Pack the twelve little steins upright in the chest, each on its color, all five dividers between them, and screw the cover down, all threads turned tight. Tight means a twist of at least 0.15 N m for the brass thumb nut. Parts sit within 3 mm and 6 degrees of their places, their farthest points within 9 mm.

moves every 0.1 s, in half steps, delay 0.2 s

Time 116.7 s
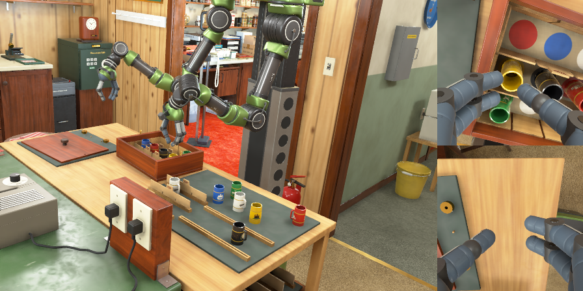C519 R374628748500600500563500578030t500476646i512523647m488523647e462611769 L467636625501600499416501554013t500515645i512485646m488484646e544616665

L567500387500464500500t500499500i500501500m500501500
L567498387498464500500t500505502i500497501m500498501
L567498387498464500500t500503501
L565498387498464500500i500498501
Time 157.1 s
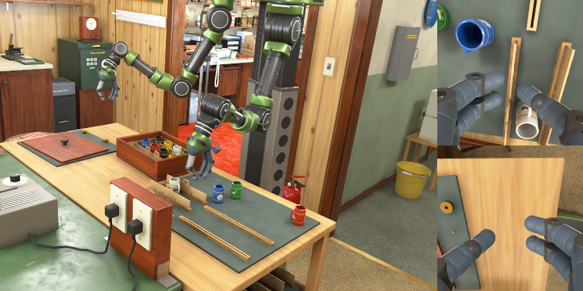C519 R374628748500600500563500578030t500476646i512523647m488523647e462611769 L494644571506600506431509429013t500516646i512486647m488485647e546612650

L502568502
L502552502t500496500i500504500m500504500
L502530502t500495500i500505500m500505500
Lt500495500i500505500m500505500
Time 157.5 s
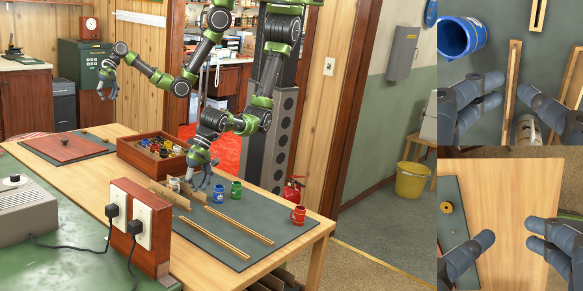C519 R374628748500600500563500578030t500476646i512523647m488523647e462611769 L494656571507600506431509429012t500515646i512486647m488486647e547613653

L502502500t500495500i500505500m500505500
Lt500495500i500505500m500505500
Lt500495500i500505500m500505500
Lt500495497i500504498m500504498
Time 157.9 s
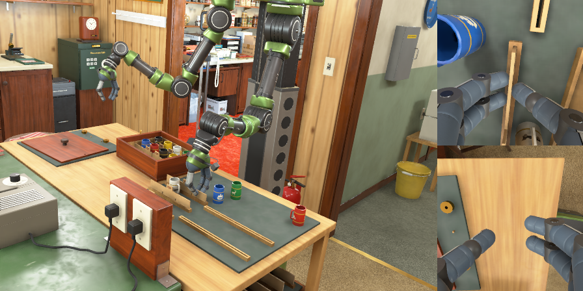C519 R374628748500600500563500578030t500476646i512523647m488523647e462611769 L494658571506600506431509429001t500509646i512491647m488491647e548614653

Lt500485492i500511494m500511494
L502498500t500477485i500518490m500518490
L502484500t500475484i500520489m500520489
L502464502t500476485
L500436502t500477486
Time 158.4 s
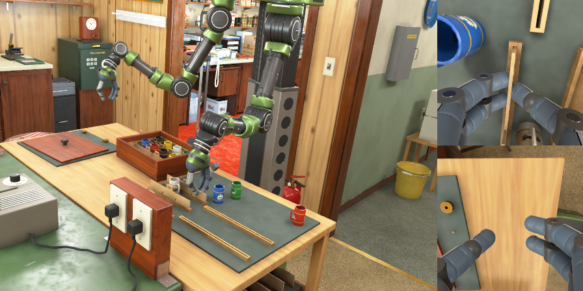C519 R374628748500600500563500578030t500476646i512523647m488523647e462611769 L494658571507600506431509429000t500507644i512493646m488493646e548614653

L500414502
L498394506
L493388514500502500500
L481410527500512500500
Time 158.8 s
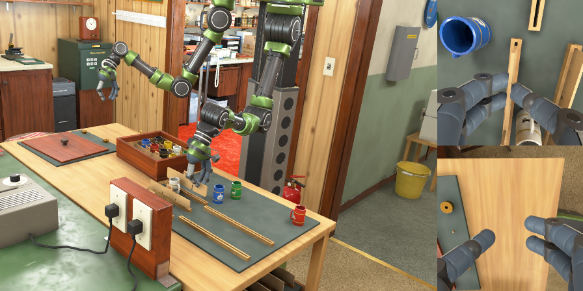C519 R374628748500600500563500578030t500476646i512523647m488523647e462611769 L494646571506600506431509428000t500507644i512493646m488493646e546613651

L468444543502524500500
L451474562502538500500
L441490577502546500500
L432498587500550500500
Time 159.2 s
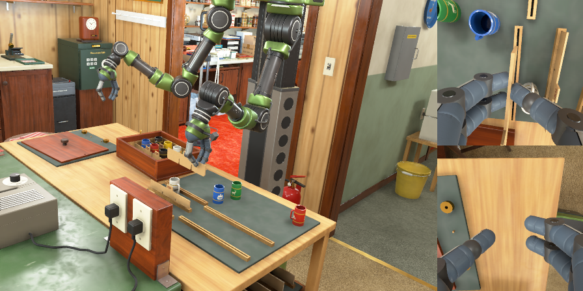C519 R374628748500600500563500578030t500476646i512523647m488523647e462611769 L490632577507600505424509435000t500507644i512493646m488493646e543612650

L430500591500550498500
L428498593502550500500
L428498593502552500500
L428500593502552500500
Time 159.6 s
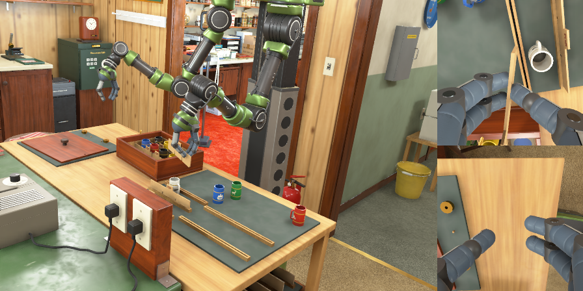C519 R374628748500600500563500578030t500476646i512523647m488523647e462611769 L478631592509600503408509461000t500507644i512493646m488493646e540612655

L428500591502552500500
L430498591502550500500
L430498591502550500500
L430498593502550500500
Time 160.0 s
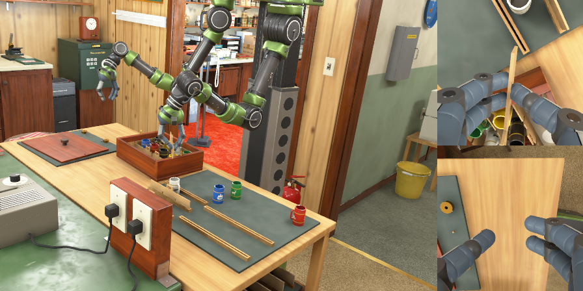C519 R374628748500600500563500578030t500476646i512523647m488523647e462611769 L464631609510599500401510493000t500507644i512493646m488493646e536612659

L428498593502552500500
L428498591502552500500
L428498591502550500500
L430500591502550500500
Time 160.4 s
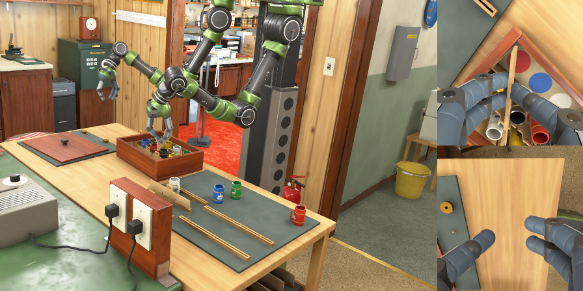C519 R374628748500600500563500578030t500476646i512523647m488523647e462611769 L451631625511599498404511524000t500507644i512493646m488493646e529610662

L430498591500550500500
L432498589502550500500
L436498585502548500500
L447504572502542500500
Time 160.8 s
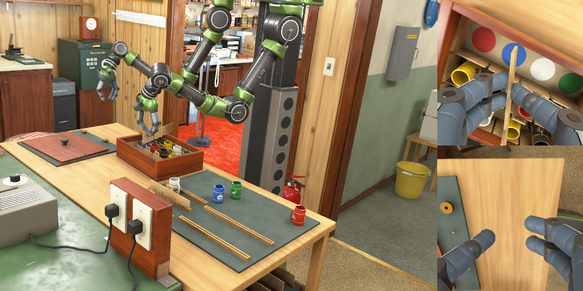C519 R374628748500600500563500578030t500476646i512523647m488523647e462611769 L438631642510599494416512553000t500507644i512493646m488493646e520607665

L460510556502534502500
L474524535502522502500t500478487i500521489m500520489
L487530519
L496526508
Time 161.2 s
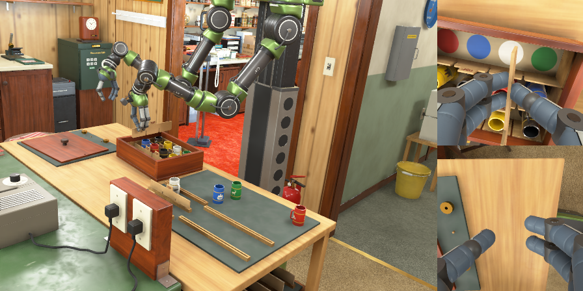C519 R374628748500600500563500578030t500476646i512523647m488523647e462611769 L429632654509599493432511573000t500507644i512493646m488493646e514604668

hold
L502502500
hold
hold
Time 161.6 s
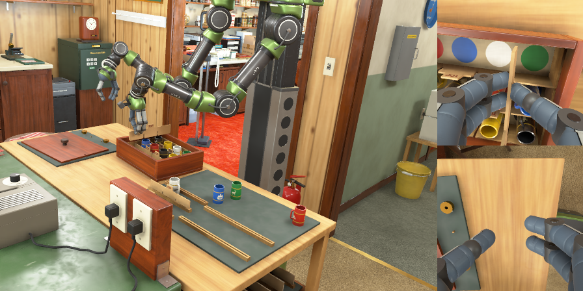C519 R374628748500600500563500578030t500476646i512523647m488523647e462611769 L427637656508599493434511574000t500507644i512493646m488493646e514604669

hold
hold
L504498498
hold
L504498498
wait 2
L504502500498500498500
L502508500496500498500
L502514500
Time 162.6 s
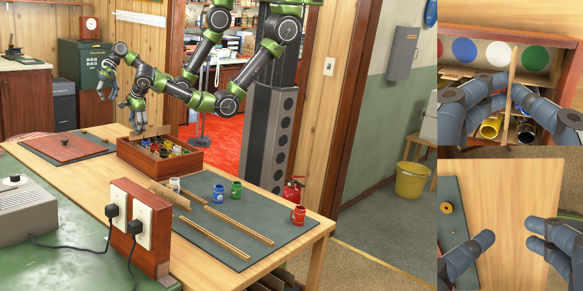C519 R374628748500600500563500578030t500476646i512523647m488523647e462611769 L427636656508599493434511574000t500507644i512493646m488493646e515604669

L502520500
L504524500
L504522500
L504514498
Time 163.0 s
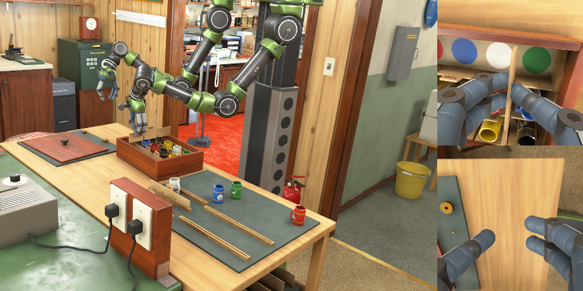C519 R374628748500600500563500578030t500476646i512523647m488523647e462611769 L427639656509599491434513574000t500507644i512493646m488493646e515604669

hold
hold
L502500500
hold
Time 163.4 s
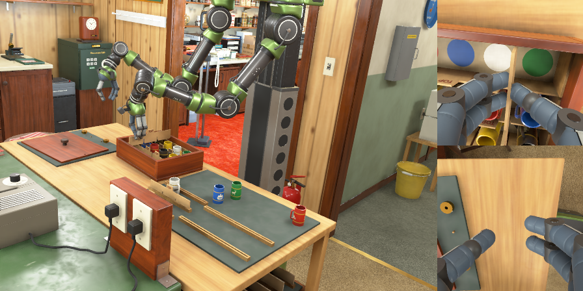C519 R374628748500600500563500578030t500476646i512523647m488523647e462611769 L427642656509599491434513574000t500507644i512493646m488493646e515605669

hold
L502506500
L502516500
L504528500
L504534500
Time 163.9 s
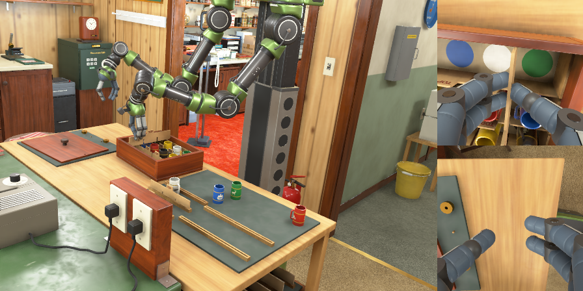C519 R374628748500600500563500578030t500476646i512523647m488523647e462611769 L427643656509599491434513574000t500507644i512493646m488493646e516605669

L504530500
L504522500
L502512500
Lt500484491i500517491m500516492
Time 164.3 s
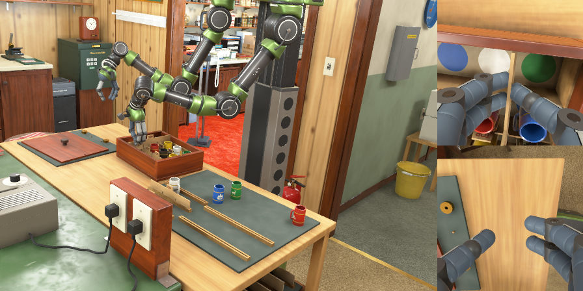C519 R374628748500600500563500578030t500476646i512523647m488523647e462611769 L427649656509599491434513574000t500507644i512493646m488493646e517605669

Lt500494498i500506498m500506498
Lt500501500i500499500m500499500
Lt500502500i500498500m500498500
Lt500503500i500497500m500497500
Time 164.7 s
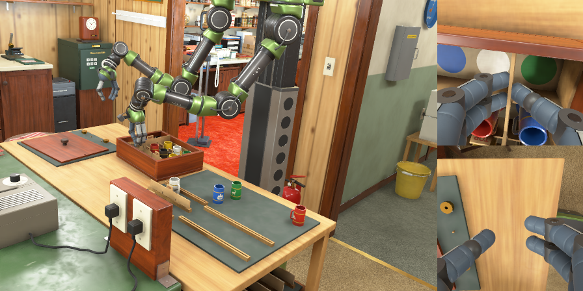C519 R374628748500600500563500578030t500476646i512523647m488523647e462611769 L427650656509599491434513574000t500508645i512492646m488492646e517605669

Lt500503500i500496500m500496500
L504498498t500503500
Li500497500
Lt500502500m500498500
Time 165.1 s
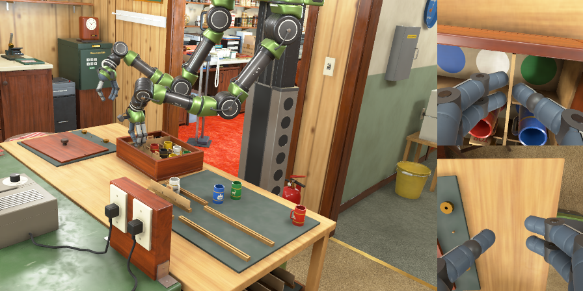C519 R374628748500600500563500578030t500476646i512523647m488523647e462611769 L427650656509599491434513574006t500512645i512488646m488488646e517605670

Lt500502500
Lt500502501i500499500
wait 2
L502482500
L504466500t500496500i500504500m500503500
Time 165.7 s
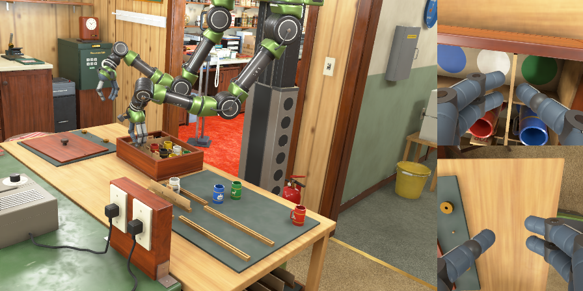C519 R374628748500600500563500578030t500476646i512523647m488523647e462611769 L427650656509599491434513574011t500515646i512486646m488486646e517605669

L506446504500500502500t500495500i500505500m500504500
L512440509504500504500t500495500i500505500m500504500
L523452517513500513500t500495500i500505500m500504500
L537474524523500521500t500495500i500505500m500504500
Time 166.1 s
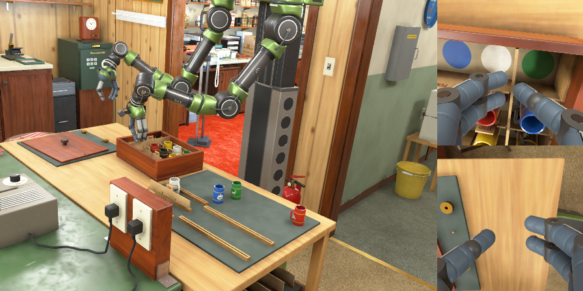C519 R374628748500600500563500578030t500476646i512523647m488523647e462611769 L428642657508599492434511574003t500510646i512490647m488490646e516605669

L547490532529500527500i500505500m500504500
L549498534531500529500t500499500i500501500m500502500
L545502534529500527500t500496498i500503499m500503499
L537508530525500523500t500491496i500506497m500506498
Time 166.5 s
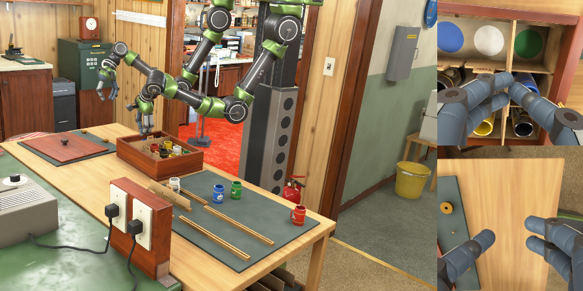C519 R374628748500600500563500578030t500476646i512523647m488523647e462611769 L434639662493599507434490574000t500506646i512495647m488494646e528612670

L525516519517500515500t500487493i500510495m500509496
L514526511t500491496i500507497m500506498
L506534502t500499500i500502500m500501500
L504536500i500501500m500499500
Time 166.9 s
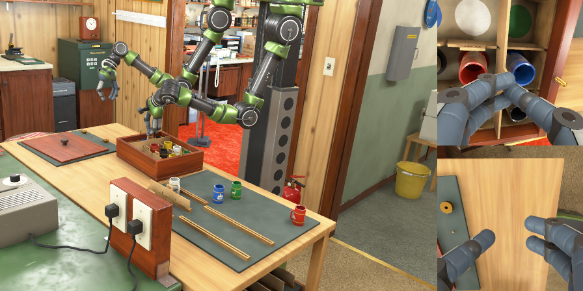C519 R374628748500600500563500578030t500476646i512523647m488523647e462611769 L439641666483597519436474572000t500502644i512496646m488496646e538615672

L502534500m500499500
L502532500
L502526500m500501500
L502520498i500502499
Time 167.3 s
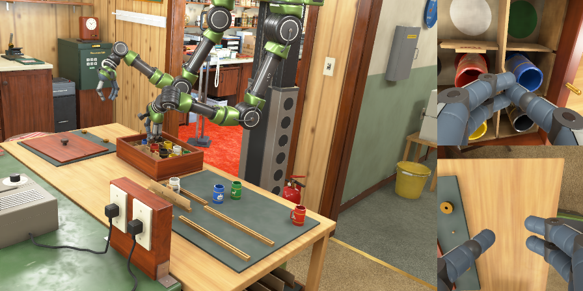C519 R374628748500600500563500578030t500476646i512523647m488523647e462611769 L439647666483597520436474572000t500504645i512496646m488495646e539616672

hold
L504508498t500498499
Lt500498499
Li500500501
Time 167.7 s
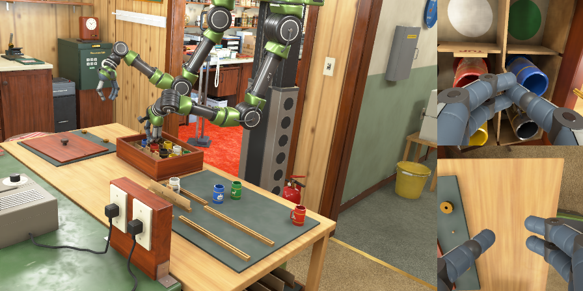C519 R374628748500600500563500578030t500476646i512523647m488523647e462611769 L439649666483597520436474572000t500505645i512498645m488497645e539616673

hold
L502504500
L502490500t500498499
L504470498i500499500
L509442484i500499500
L515422471500498500500t500499499
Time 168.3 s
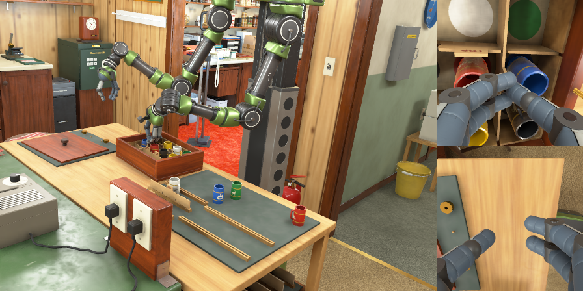C519 R374628748500600500563500578030t500476646i512523647m488523647e462611769 L439648666483597519436474572000t500505645i512496647m488495646e539616672

L520432459500486498500t500502500i500497500m500498500
L522458451500474494500t500508500i500492500m500493500
L529482435500464490500t500511501i500489501m500491501
L536494417498458490500t500510501m500492501
